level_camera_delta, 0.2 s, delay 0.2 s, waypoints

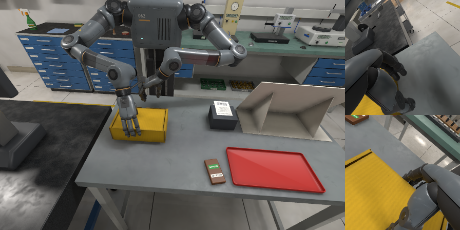R -149 508 515, 11 98 17, 15 15 -98, 96, tips 17 -11 122, 29 107 123, 6 107 125, -18 107 121. L -96 480 690, 0 100 6, 100 -1 8, 50, tips 17 -13 123, 27 -79 125, 6 -80 125, -16 -80 120. Base. Camera 584, 2 66 75, 100 -3 0

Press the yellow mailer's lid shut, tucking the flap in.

R499505501499500500490t500503501i500499500m500500500r500501500 L500501499500500500501t500500501i500500500m500500500r500500500 B500500499
